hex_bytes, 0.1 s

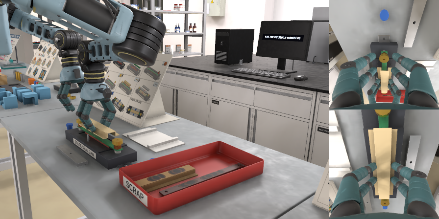R -205 301 910, 1 100 0, -79 1 -61, 28, tips 19 -21 130, 19 23 131, -19 23 131, -19 -25 131. L -293 272 1022, 12 98 -16, 79 0 61, 34, tips 19 25 131, 19 -25 131, -19 -25 131, -19 24 131. Base. Camera 1232, 0 27 96, 100 0 0

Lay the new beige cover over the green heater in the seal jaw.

803801807800800800E1D800800800800800800800800800800800800800800800800800800B2D800800800800800800800800800800800800800800800
